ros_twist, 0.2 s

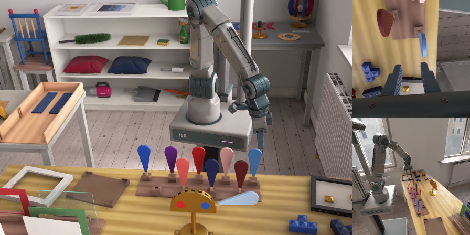R 353 286 223, -2 13 -99, -98 -19 0, 31. Base. Camera 1543 388 1025, -81 -28 -51, -31 95 -4

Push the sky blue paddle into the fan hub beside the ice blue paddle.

twist: {linear: {x: -0.088, y: -0.037, z: -0.035}, angular: {x: 0.44, y: 0.07, z: -0.01}}
gripper: {position: 0.031}
cmd_vel: {linear: {x: 0.000, y: 0.000}, angular: {z: 0.00}}
